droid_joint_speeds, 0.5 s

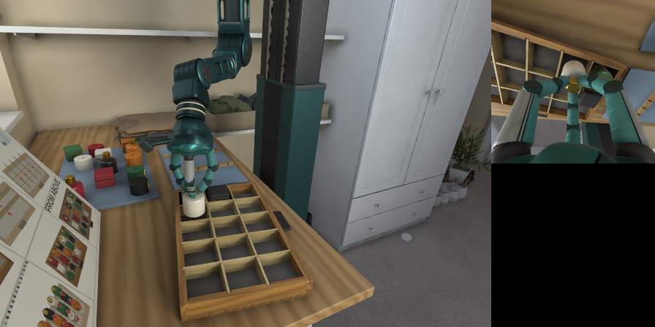R joints -48 -14 102 16 -51 154, 251 222 861, 1 0 -100, -38 -92 0, 17, tips 0 -16 152, 15 9 152, -14 8 152. Torso joints 841. Base. Camera 382 768 1179, -39 -82 -42, -91 42 3

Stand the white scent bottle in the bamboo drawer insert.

[0.00, 0.03, -0.24, 0.05, 0.20, -0.08, 0.99, 0.000, 0.000, 0.000, 0.000, 0.000, 0.000, 0.000, 0.000, 0.000, 0.000, 0.000, 0.000, 0.000]
